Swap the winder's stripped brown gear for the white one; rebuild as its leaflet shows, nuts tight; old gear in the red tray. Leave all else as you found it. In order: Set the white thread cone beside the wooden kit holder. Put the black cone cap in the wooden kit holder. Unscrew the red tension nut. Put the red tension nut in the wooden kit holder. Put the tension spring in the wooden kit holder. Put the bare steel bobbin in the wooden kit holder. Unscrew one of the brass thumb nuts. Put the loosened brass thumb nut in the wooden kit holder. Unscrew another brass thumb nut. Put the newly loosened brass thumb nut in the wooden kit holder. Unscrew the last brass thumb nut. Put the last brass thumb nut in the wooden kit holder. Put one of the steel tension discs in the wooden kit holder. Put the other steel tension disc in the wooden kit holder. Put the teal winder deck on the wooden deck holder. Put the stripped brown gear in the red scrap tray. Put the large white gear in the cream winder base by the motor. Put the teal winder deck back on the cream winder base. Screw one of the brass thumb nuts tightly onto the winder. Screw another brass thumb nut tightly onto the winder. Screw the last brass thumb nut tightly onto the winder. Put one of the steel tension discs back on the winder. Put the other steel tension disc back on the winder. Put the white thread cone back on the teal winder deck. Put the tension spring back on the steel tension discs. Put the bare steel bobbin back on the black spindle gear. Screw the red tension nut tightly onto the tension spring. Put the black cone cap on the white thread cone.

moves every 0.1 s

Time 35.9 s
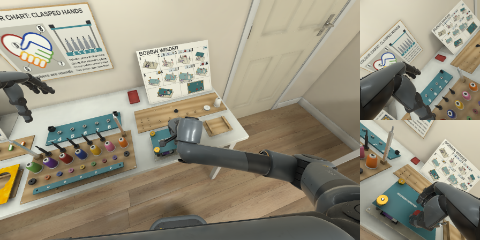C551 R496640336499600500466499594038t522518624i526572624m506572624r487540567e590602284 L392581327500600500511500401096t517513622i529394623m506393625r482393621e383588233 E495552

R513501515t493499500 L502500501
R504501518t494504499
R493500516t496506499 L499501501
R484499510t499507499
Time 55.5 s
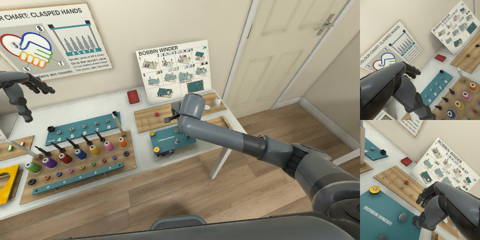C551 R497634353500600501466499594032t517522624i526571625m506571625r487541566e587599290 L392580327500600500511500401096t517513622i529394623m506393625r482393621e383588233 E495552

R493522484 L500500500
R498524496
R500519500
R499511500
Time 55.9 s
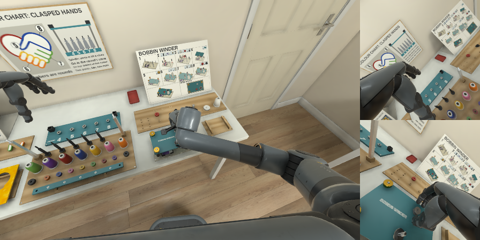C551 R495643349500600501466499594032t517522624i526571625m506571625r487541566e586602287 L392581327500600500511500401096t517513622i529394623m506393625r482393621e383588233 E495552

R500505500
hold
hold
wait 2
Rt500506500i499494500m500494500
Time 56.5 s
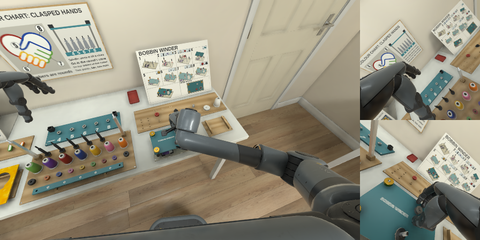C551 R495645349500600501466499594032t517522624i526571625m506571625r487541566e586602286 L392581327500600500511500401096t517513622i529394623m506393625r482393621e383588233 E495552

Rt500512500i499488500m500489500
Rt501507499i500497499m500497499
Rt502522493i499489497m500490496r500500498
Rt500499500i500497500m500496500r500499500
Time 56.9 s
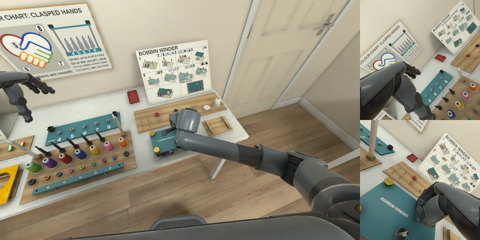C551 R495645349500600501466499594013t517534622i525563624m506563623r487541566e586602286 L392581327500600500511500401096t517513622i529394623m506393625r482393621e383588233 E495552

Rt501512496i499491498m500492498r500500499
Rt504529487i499482493m500485493r500500498
Rt507544474i498477489m500480488r500500497
Rt506540478i498480491m500482490r500500497
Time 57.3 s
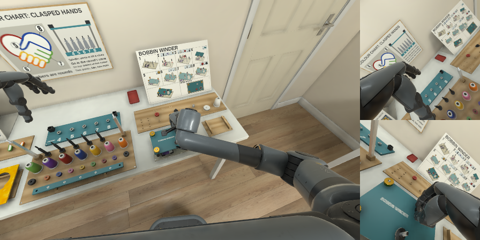C551 R495645349500600501466499594009t517534622i525560624m506561624r487540564e586602286 L392581327500600500511500401096t517513622i529394623m506393625r482393621e383588233 E495552

Rt506538479r500500497
Rt506535482m500482491r500500497
Rt506532485i499482493m500483492r500500497
Rt505529487i499484494m500485493r500500497
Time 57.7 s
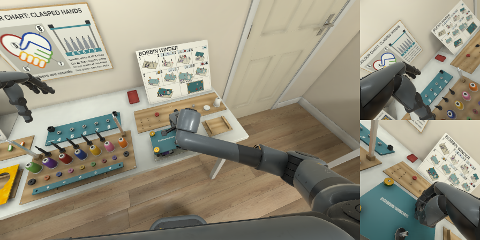C551 R495644349500600501466499594009t516535622i525560624m506561624r487540560e586602286 L392581327500600500511500401096t517513622i529394623m506393625r482393621e383588233 E495552

R500495499t504525490i499486495m500487494
R500486500t504522491i499487495m500488494r500501498
R500478501t503521492i499488495m500489495
R500476501t503520493i499488496m500490496r500501499
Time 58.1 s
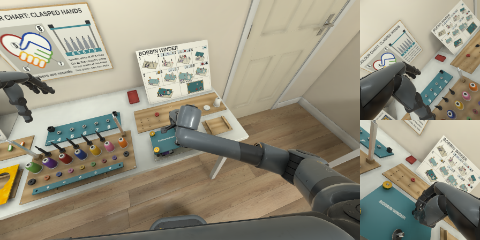C551 R495639349500600501466499594010t517534622i525561624m506561624r487541557e586601287 L392581327500600500511500401096t517513622i529394623m506393625r482393621e383588233 E495552

R495479509t503521492r500501499
R487488525t503523491i499487496m500489495r500501499
R481500537e475491523
R478510543e471491522
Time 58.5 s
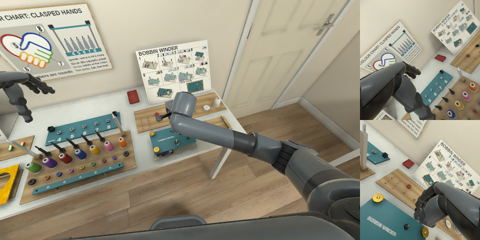C551 R490634358500600500466500594010t517534622i525561625m506561624r486542556e579598295 L392580327500600500511500401096t517513622i529394623m506393625r482393621e383588233 E495552

R477517544t503521492i499487495r500501500e467493519
R476519544
R478520542
R479524540
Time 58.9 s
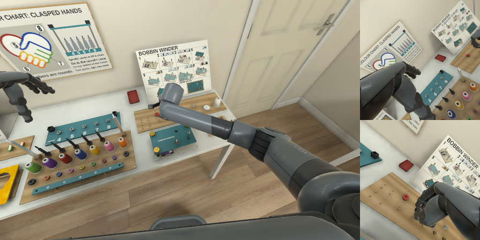C551 R479642377500600499466501594010t517534623i525560625m506561624r486543556e563594302 L392580327500600500511500401096t517513622i529394623m506393625r482393621e383588233 E495552

R484528531501500501500
R492529517
R498526506
R500519501
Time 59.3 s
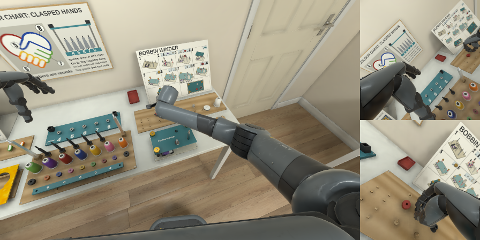C551 R475654386500600499466501594010t517534623i525560625m506561624r486543556e551593303 L392581327500600500511500401096t517513622i529394623m506393625r482393621e383588233 E495552

R500512499
hold
hold
hold
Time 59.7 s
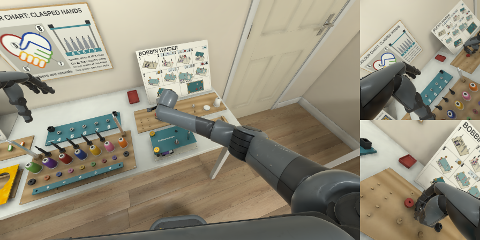C551 R474657386499600500466500594010t517534623i525560625m506561624r486543556e550594302 L392580327500600500511500401096t517513622i529394623m506393625r482393621e383588233 E495552

R501500500
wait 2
Rt501511497i500494498m500495498
Rt501500500i500499500m500499500
Rt500499500i500501500m500501500
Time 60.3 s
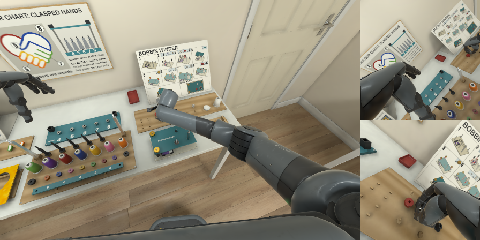C551 R475657386499600500466500594012t517533623i525561625m506561624r486543556e550594302 L392580327500600500511500401096t517513622i529394623m506393625r482393621e383588233 E495552

Rt500499500i500502500m500502500
Rt500499500i500502500m500503500
Rt500498500i500503500m500503500
Rt500491500i501509500m500508500r500498504
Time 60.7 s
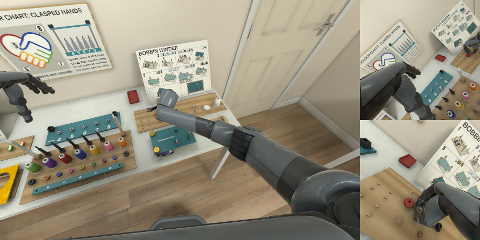C551 R475657386499600500466500594017t517531623i525564625m506564624r486543556e550594302 L392580327500600500511500401096t517513622i529394623m506393625r482393621e383588233 E495552

Rr500497506
Rt500493500r500498507
Rm500502500r500499506
hold
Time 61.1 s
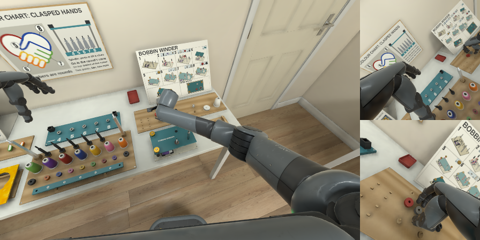C551 R475657386499600500466500594033t517522623i526572625m506571624r487540564e550594302 L392580327500600500511500401096t517513622i529394623m506393625r482393621e383588233 E495552

hold
R500494500r500500501
R500483500r500500501
R499473495e513494505
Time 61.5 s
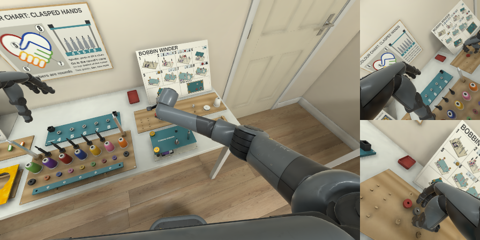C551 R475653386499600500466500594033t517522623i526572625m506572624r487540566e551594303 L392581327500600500511500401096t517513622i529394623m506393625r482393621e383588233 E495552

R497467484
R495469471
R492477457
R491484449
